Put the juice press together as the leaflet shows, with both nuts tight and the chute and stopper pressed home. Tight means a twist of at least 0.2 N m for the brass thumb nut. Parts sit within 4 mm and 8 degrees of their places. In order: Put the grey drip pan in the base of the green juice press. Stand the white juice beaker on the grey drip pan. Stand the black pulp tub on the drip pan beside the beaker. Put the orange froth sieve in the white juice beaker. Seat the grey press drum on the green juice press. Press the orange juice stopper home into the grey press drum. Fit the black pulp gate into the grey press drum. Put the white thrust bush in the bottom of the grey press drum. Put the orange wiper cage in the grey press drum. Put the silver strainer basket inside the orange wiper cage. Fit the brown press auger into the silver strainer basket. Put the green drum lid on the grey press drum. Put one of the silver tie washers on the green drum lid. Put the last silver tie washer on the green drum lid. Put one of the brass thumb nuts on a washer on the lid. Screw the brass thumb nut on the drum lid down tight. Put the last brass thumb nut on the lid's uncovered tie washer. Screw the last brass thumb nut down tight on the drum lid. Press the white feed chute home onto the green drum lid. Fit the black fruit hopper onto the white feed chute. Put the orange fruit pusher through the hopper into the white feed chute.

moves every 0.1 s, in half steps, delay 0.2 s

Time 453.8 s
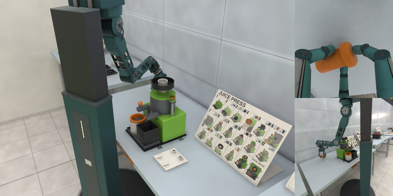C528 R513699642500600499401500517042t500470652i524514651m473515652e466639586

R494498504515534492500i479488490m525483487
R492496506522548490500m525483487
R491496508526554492500m525483487
R493494508527556494500m525483486
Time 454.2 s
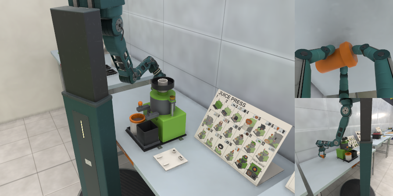C528 R512699643505600508407502536042t500470652i524514651m473515652e464640585

R493496508530558497500m525483486
R492496510532558500500m524483486
R491496510533556502500m524483486
R491496508537554504500m524483487
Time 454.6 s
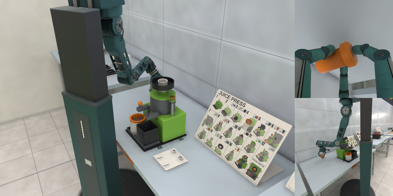C528 R511698645516595525430493571042t500470652i524514651m473515652e463641583

R493496508538552506500m524483487
R493494508539552509500m524483487
R493496508541550511500m524483487
R492496510542548514500m524482487
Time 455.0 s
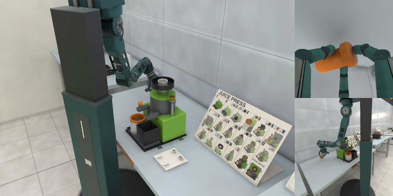C528 R509697648527587542464469588042t500470652i524514651m473515652e461643578

R491496510543546516500m524482487
R491496508545544517500m524482487
R493496508546542519500m524482486
R493496508548540522500m524482486
